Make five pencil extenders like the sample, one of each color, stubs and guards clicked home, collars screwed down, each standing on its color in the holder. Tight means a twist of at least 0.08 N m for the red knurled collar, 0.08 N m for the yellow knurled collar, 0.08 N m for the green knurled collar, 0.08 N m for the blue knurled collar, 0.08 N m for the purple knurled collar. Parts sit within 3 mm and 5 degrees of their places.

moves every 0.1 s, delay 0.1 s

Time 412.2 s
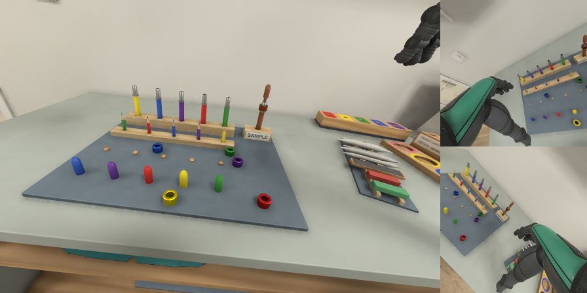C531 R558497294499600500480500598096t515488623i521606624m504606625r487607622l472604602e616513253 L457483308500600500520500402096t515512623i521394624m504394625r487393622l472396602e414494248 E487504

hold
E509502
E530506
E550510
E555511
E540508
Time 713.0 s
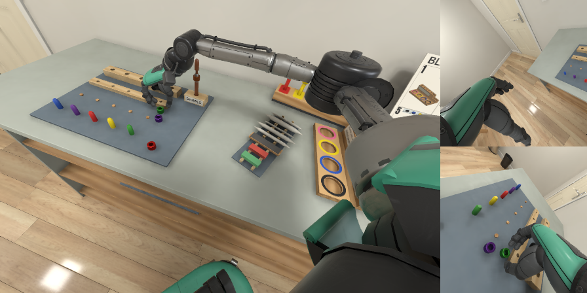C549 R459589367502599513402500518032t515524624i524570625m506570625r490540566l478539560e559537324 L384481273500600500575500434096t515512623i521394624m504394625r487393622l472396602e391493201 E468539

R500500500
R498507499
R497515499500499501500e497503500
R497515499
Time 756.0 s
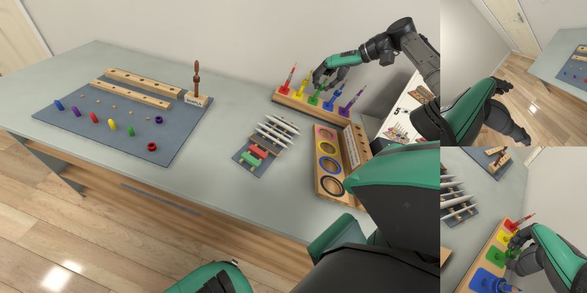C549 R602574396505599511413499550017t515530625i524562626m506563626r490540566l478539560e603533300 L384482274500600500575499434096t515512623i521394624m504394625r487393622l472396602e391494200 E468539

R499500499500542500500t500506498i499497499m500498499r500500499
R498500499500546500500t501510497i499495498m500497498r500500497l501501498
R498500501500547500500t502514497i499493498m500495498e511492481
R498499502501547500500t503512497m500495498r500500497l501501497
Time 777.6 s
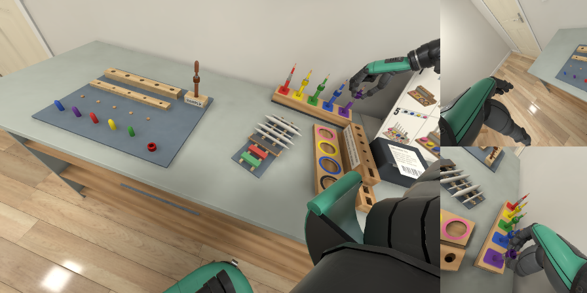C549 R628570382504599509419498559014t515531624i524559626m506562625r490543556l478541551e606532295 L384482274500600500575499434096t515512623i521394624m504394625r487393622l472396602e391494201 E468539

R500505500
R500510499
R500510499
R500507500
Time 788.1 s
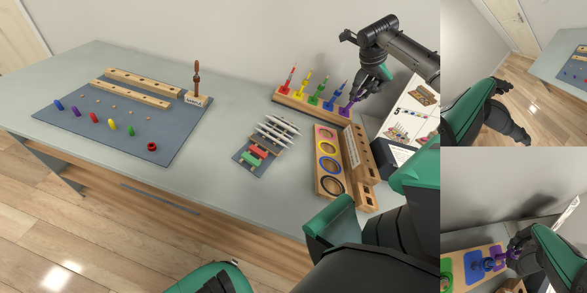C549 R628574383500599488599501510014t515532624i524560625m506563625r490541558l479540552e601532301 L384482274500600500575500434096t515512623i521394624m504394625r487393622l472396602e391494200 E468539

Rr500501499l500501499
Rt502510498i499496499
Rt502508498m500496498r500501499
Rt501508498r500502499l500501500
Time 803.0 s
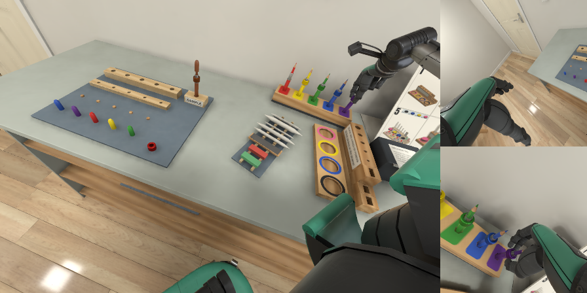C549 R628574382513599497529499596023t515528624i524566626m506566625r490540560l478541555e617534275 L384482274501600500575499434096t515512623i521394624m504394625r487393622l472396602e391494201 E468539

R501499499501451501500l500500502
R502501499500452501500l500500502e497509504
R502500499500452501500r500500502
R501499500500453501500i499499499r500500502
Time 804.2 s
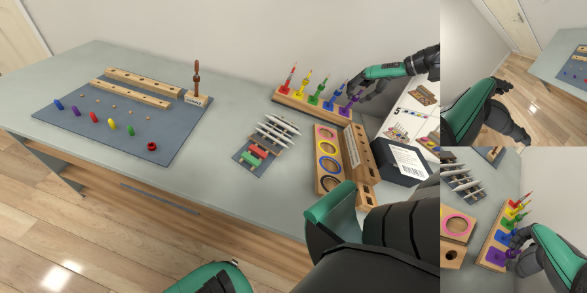C549 R628573382507599512419498559022t515528624i523565625m506565625r490540566l478539560e609533291 L384482273500600500575500434096t515512623i521394624m504394625r487393622l472396602e391494201 E468539

R500500500500508500500m500495500
R500501500500523500500t500499500i500496500m500499500
R499501500500537499500t500504499i500499500m500498499
R499500500500544499500t501509497i500498499m500497498r500501498l501500498e516507462
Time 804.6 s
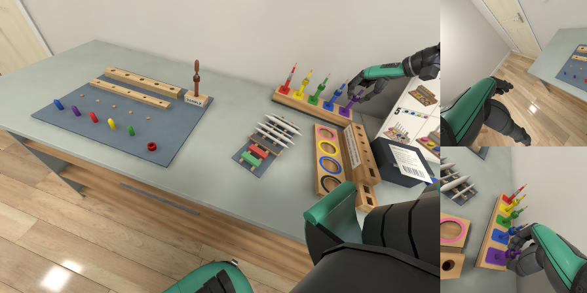C549 R628574382510599509441499580018t515529625i524562625m506562625r490540566l478539560e614535281 L384482273500600500575499434096t515512623i521394624m504394625r487393622l472396602e391494201 E468539

R499499501501547500500t501513497i499497499m500495498r500500497
R498499501501549500500l501500497
R498499501501550499500i499496498m499493497r500500497
R499499502501550499500i499495498m499492497r500500497l501500498
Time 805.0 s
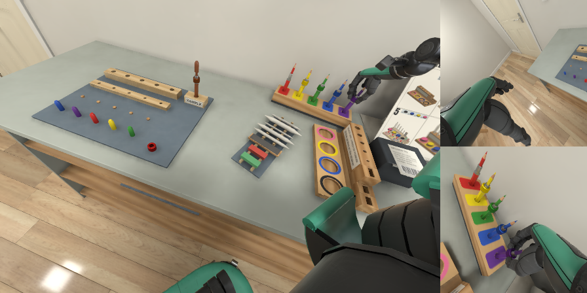C549 R628574382513599500506499600016t515532624i523562625m507563626r490540563l479540557e617534273 L384482274500600500575499434096t515512623i521394624m504394625r487393622l472396602e391494201 E468539

R500499502500553500500t501509497l500500498e493496520
R500499502500557500500r500500497l500500498
R501499502500559499500
R501498502500559499500i500496499r500501497l500501498
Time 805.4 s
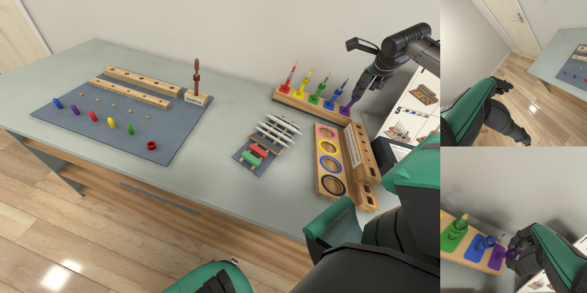C549 R628573382508599491575500566015t515532624i523561625m506562625r490540560l479540554e613532284 L384481273500600500575500434096t515512623i521394624m504394625r487393622l472396602e391493200 E468539

R501498500499559499500
R501499500499556499500e462498552
R500499499499537499500r500501498l500501498
R499498499499516499500
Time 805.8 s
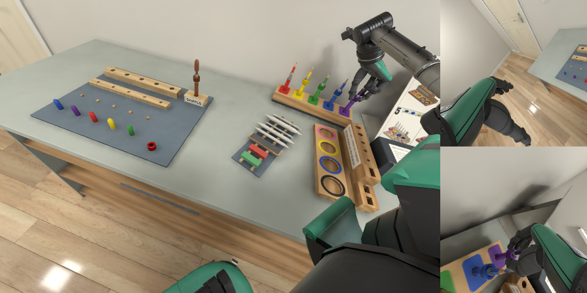C549 R628574383500599488600500499015t515531624i524561625m506562625r490541558l478541553e600532302 L384482274500600500575500434096t515512623i521394624m504394625r487393622l472396602e391494200 E468539

Rt501509498i499498500m500494498
Rt501507498i499499500m500495498r500501499
Rr499502499
Ri500498499
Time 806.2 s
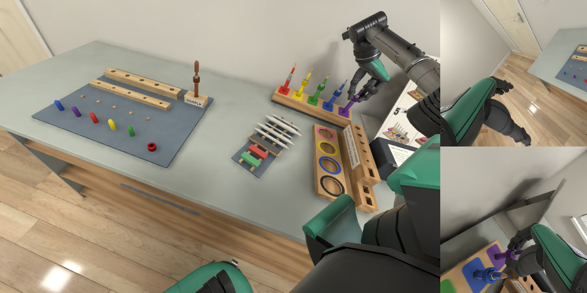C549 R628574383500599487600500496016t516532624i523562625m506562626r490542556l478541551e599532304 L384482274500600500575499434096t515512623i521394624m504394625r487393622l472396602e391494200 E468539

R500500499500499500500t500504499i500499500m500497499r500501500
R500500499500498500500t500501500i500499500m500499500r501499500
R500500499500488500500t500499500i500501500m500501500
R500500500500466500500t500498500i500502500m500502500r500499500
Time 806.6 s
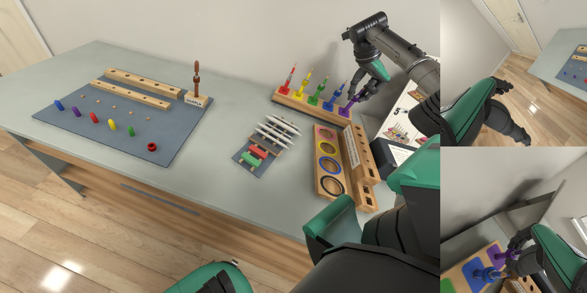C549 R628574382501599487600499503018t516530624i524562625m506563626r491542556l478541551e601532302 L384482274500600500575499434096t515512623i521394624m504394625r487393622l472396602e391494200 E468539

R500500499500449500500t500498500i500503500m500502500
R499499497500443501500m500502500
R499499497500442501500e527503450
R499499498501442501500r500500503l500499503
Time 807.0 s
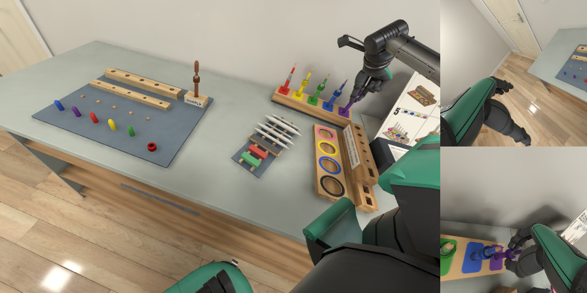C549 R628574382511599491569499572022t516529624i524565625m506565626r490542556l478541551e614533283 L384482274500600500575499434096t515512623i521394624m504394625r487393622l472396602e391494201 E468539

R499500498501443501500l500499504
R501500498501447501500r500499503l500499503
R501499499501450502500r500499506l501498503
R502499499500451502500l501499503e499508504
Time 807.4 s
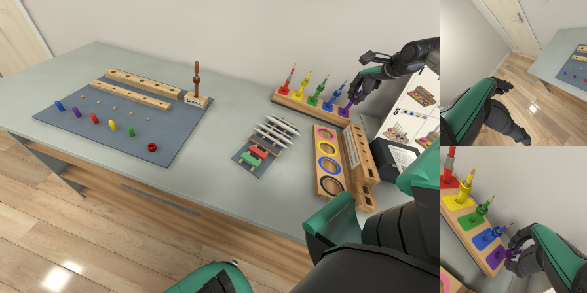C549 R628574382514599501499499600022t516528624i524565625m506566626r490541560l478540555e617534273 L384482274501600500575499434096t515512623i521394624m504394625r487393622l472396602e390494201 E468539

R502499499500452501500m500500499
R501498500501453501500t499499500r500500502
R501499500500456501500l500500502
R502499500500459501500r500500501
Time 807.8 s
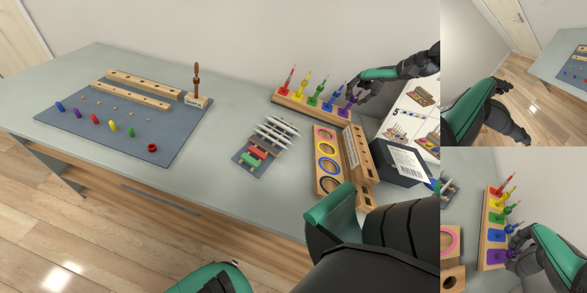C549 R628575382510599510437498577023t515528624i524565625m506566625r490541565l479539558e614536283 L384483274500600500575500434096t515512623i521394624m504394625r487393622l472396602e390494201 E468539

R501498500500472500500
R500498500500488500500r500500501
hold
R500500499500500500500i500501500
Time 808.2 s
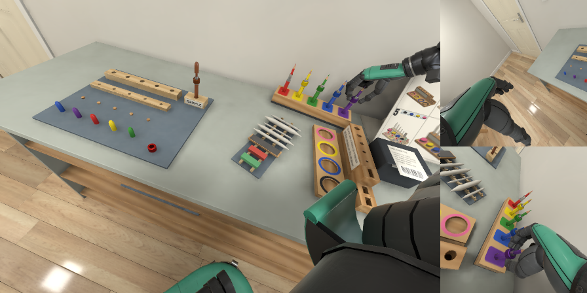C549 R628574382507599512419498559023t515528624i524565625m506566625r490541566l478539559e609533291 L384483274500600500575499434096t515512623i521394624m504394625r487393622l472396602e390494200 E468539

R500500500
Rt500501500i500499500m500499500
R500500500500501500500t500505500i500495500m500496500
R500500500500503500500
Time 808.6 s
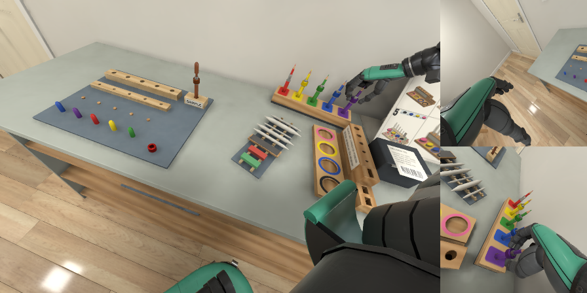C549 R628574382507599512420498559021t515529624i524564625m506565625r490541566l478539559e609533291 L384483274500600500575499434096t515512623i521394624m504394625r487393622l472396602e390494200 E468539

R500501500500516499500t500504500i500495500m500496500
R499501500500533499500t500501500i500499500m500499500e519511464
R499501500500543500500t501505498i500498499m500498499r500500499
R498500501501546500500t501510497i499497499m500496498r500500497l501500498
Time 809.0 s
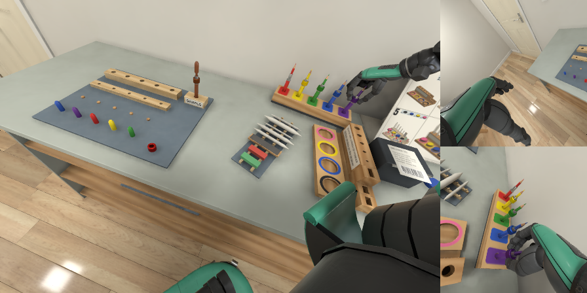C549 R628574382511599507449499586017t515530624i524561625m506563626r490541566l478539559e615535279 L384482274501600500575499434096t515512623i521394624m504394625r487393622l472396602e391494201 E468539

R498499502501548500500t502512497i499496499m500494498e508497478
R499499501501548500500t501510497r500500497l501501497
R499499501501548500500i499495498r500500497
R500499501500550499500m499493497l500500498
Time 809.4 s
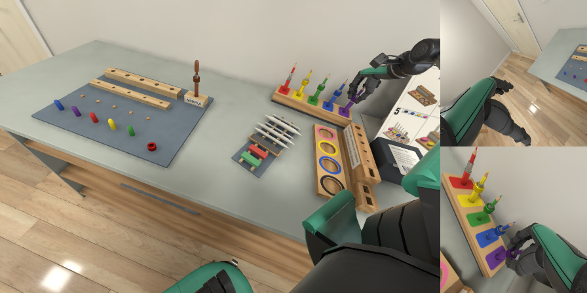C549 R628574382513599499515499599015t515532624i524561625m507563626r490541562l479540556e617533274 L384482274500600500575500434096t515512623i521394624m504394625r487393622l472396602e391494201 E468539

R500499502500555499500r500500497l500500498
R500499502500558500500l500500498
R501498502500559500500r500500497l500501498
R501498501500559499500
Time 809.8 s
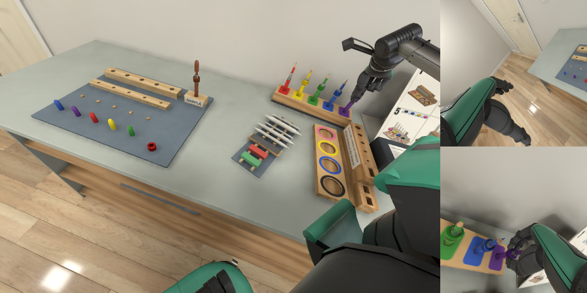C549 R628574382507599490582500557015t515532624i524561625m506563625r491540559l479540554e612531287 L384482274500600500575500434096t515512623i521394624m504394625r487393622l472396602e391494200 E468539

R501498501499559499500m500494498r499501498l500501498
R500499500499548499500
R499499499499526499500
R499499498499508500500r500501499l500501499
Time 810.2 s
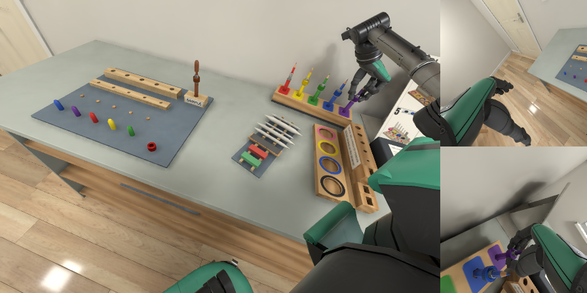C549 R628575382500599487600500497015t515532624i523561625m506563625r490541557l478541552e600533303 L384482274500600500575499434096t515512623i521394624m504394625r487393622l472396602e391494200 E468539

Rt501508498i500497500m500495498
Rt501507499i500498500m500496498r500501499
Rr500501499
Rt501505499m500497499
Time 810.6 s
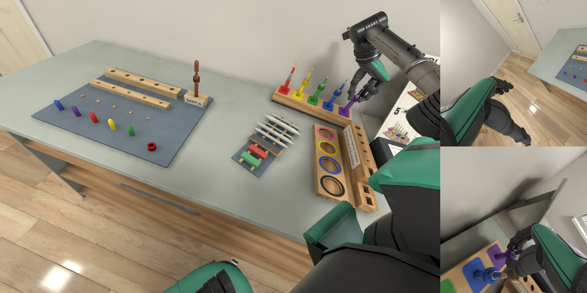C549 R628574382499599487600500496015t515532624i524561625m506563625r490542556l478542551e599533304 L384482274500600500575500434096t515512623i521394624m504394625r487393622l472396602e391494200 E468539

R499499500500499500500t500502499i500499499m500498499
R500500500500496500500t500499500i500501500m500499500r500499500
R500500499500477500500t500499500m500501500
R500499499500456501500t500498500i500502500m500502500
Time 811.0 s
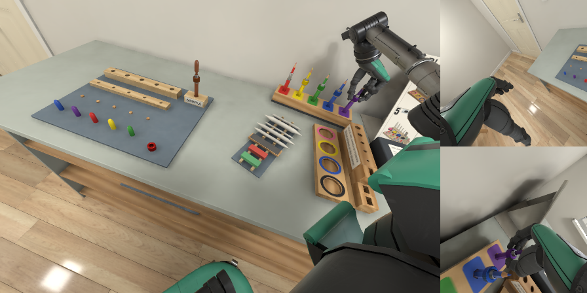C549 R628575383501599487600500509018t515530624i524562625m506564626r490542556l478542551e602533300 L384482274500600500575499434096t515512623i521394624m504394625r487393622l472396602e391494200 E468539

R500499498500445501500i500502500m500502500
R499499497500442501500
R499500497500441501500e523496454
R499500498500442502500i500502500r500500502l500499501
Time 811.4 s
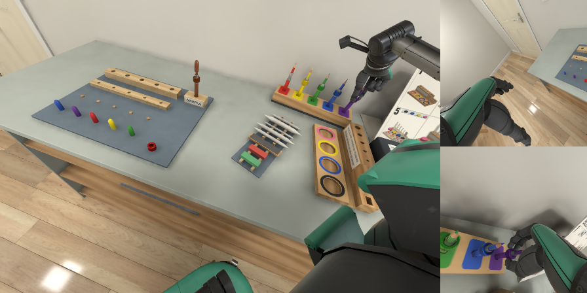C549 R628574382511599492561500579021t515529624i524564625m506565626r490542556l478542551e614530281 L384482274501600500575499434096t515512623i521394624m504394625r487393622l472396602e391494201 E468539

R500500499501445502500
R501499498501449501500l500499501
R502499498501451501500t500499500r500500502l501497503e502509495
R502499499501451502500r500499506l501498505
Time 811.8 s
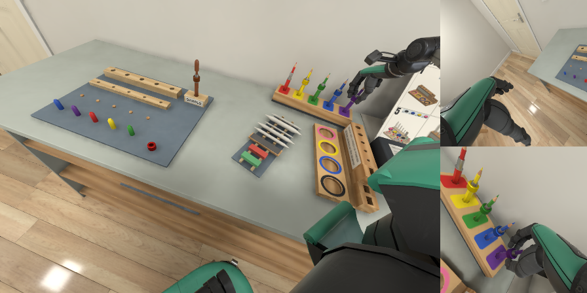C549 R628574382513599501491500600022t515529624i524566625m506565626r490541558l478540553e617531274 L384482273500600500575500434096t515512623i521394624m504394625r487393622l472396602e391494201 E468539

R502499500500452502500l501499505
R502499500500454501500
R501498500500457501500r500500502l500500502
R501498500501464501500r500500502l500500502
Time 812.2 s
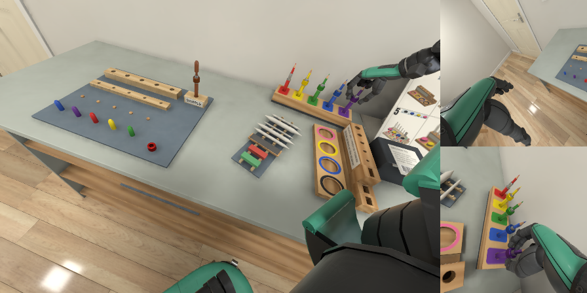C549 R628574382509599509431500572023t515528624i524566625m506565626r490540564l479539558e612533285 L384482274500600500575499434096t515512623i521394624m504394625r487393622l472396602e391494200 E468539

R500499500501480501500
R500499499500494500500
Rr500500501
hold
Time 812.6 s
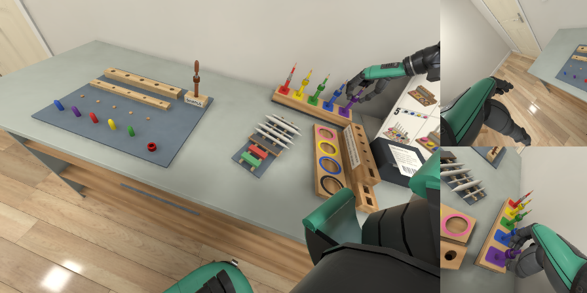C549 R628574382507599511419499559023t515528624i524566625m506565626r490540566l478539559e609532292 L384482274500600500575500434096t515512623i521394624m504394625r487393622l472396602e391494201 E468539

R500500500
Rt500501500i499498500m500498500
R500500500500501500500t500504500i499495500m500495500
R500500500500503500500m500495500
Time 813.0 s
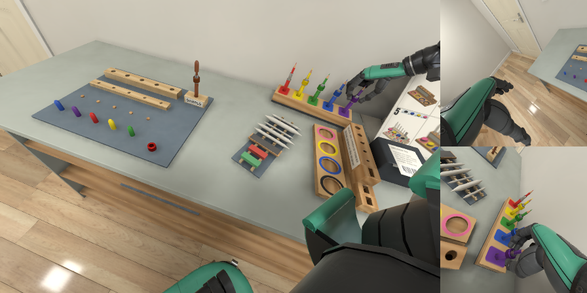C549 R628574382507599511420499560020t515529624i524564625m506564626r490540566l479539559e609532291 L384482274500600500575499434096t515512623i521394624m504394625r487393622l472396602e391494200 E468539

R500501500500516500500t500504500i500495500m500494500
R499501501500532499500t500502500i500499500m500498499
R499501500500542499500t501507498i500498499m500498498r500500498l500500499e519504461
R498500500500546500500t502511496i499496498m500496497r500500497l501500497
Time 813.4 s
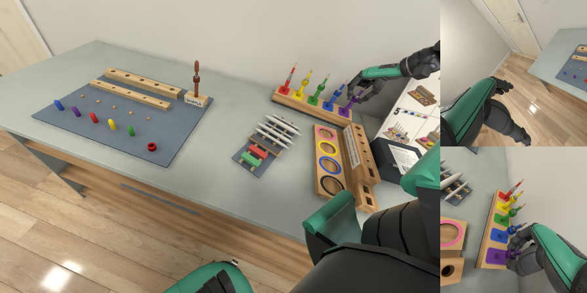C549 R628574382511599507448500586017t514530625i524562626m506562626r490540566l478539559e615533280 L384482274500600500575499434096t515512623i521394624m504394625r487393622l472396602e391494201 E468539

R499500501501547500500t502511496
R499500502501547499500t502511497i499494498m500494498r500500497
R499499501501548499500t502510498r500500497l501501498
R499499501501550500500l501500498e497496509
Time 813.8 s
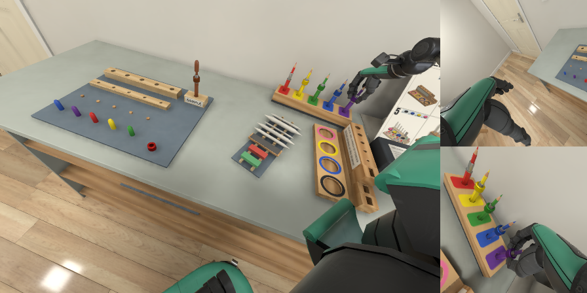C549 R628574382512599498514500599015t513532624i524562625m506562625r490540562l479539556e617530274 L384482274500600500575500434096t515512623i521394624m504394625r487393622l472396602e391494201 E468539

R500499502500551500500t504510498r500500497l500500498
R500499502500552499500t506510497m499493497l500500498
R499499502500553499500
R499499502500553499500t508511497m500496499r500501497l500501498
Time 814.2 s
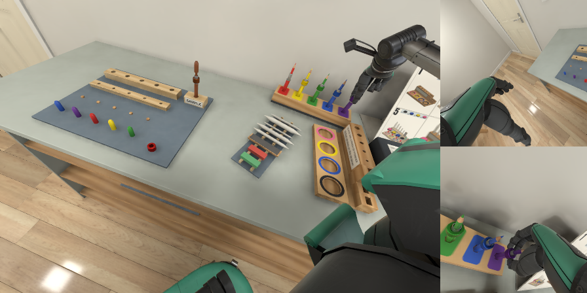C549 R628575383506599491577501563014t513532624i524561625m506561625r491540559l479540553e612530285 L384482274500600500575500434096t515512623i521394624m504394625r487393622l472396602e390494201 E468539

R500499501499550499500
R499499500499532499500
R498500500499513500500
Rt508511497m499493497r499501499l500501499
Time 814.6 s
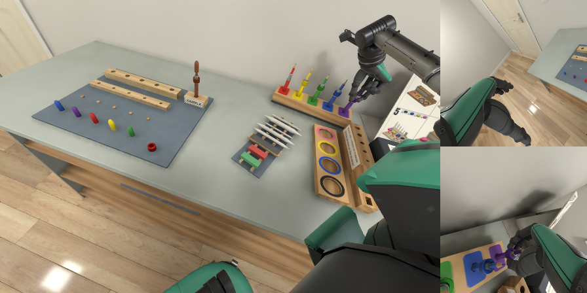C549 R628575383502599489598501521015t512531624i524561625m507562626r491541557l479540552e605532296 L384482274500600500575500434096t515512623i521394624m504394625r487393622l472396602e391494200 E468539

hold
R499500500499501500500t508514496i498494498m499492496
R499500500499506500500t503517494i498492497m500489495r500501499
R500500500500511500500t501517494
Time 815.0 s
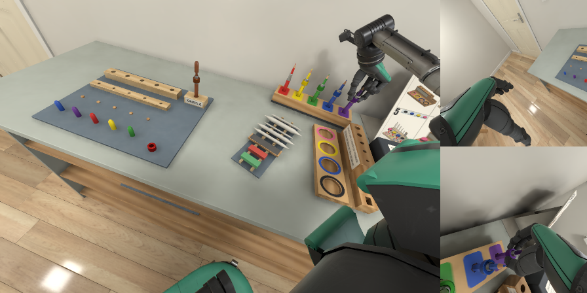C549 R627575383501599488598501517014t518533624i523561625m506562626r490542556l478541551e604533298 L384482274500600500575500434096t515512623i521394624m504394625r487393622l472396602e390494200 E468539

R500499499500514500500i499492498
R500499499500514500500m499488495
R499500499499509500500
R499499499499504500500
